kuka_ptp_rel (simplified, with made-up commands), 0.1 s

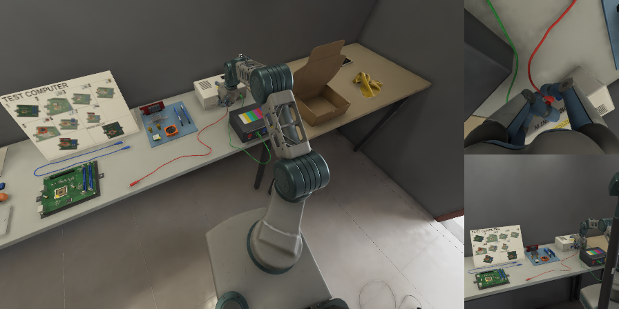R joints 39 -44 51 68 -3 42 -4, 770 -44 70, 34 7 -94, 92 18 34, 80, tips 0 28 121, 10 0 154, 0 127 135, -10 0 155. Torso joints 570. Base. Camera 9 143 730, 54 -16 -83, -28 -96 0

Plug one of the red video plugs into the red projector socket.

PTP_REL {A1 -0.05, A2 0.73, A3 0.86, A4 -0.41, A5 0.23, A6 -0.40, A7 -0.39}
GRIP(80.3)
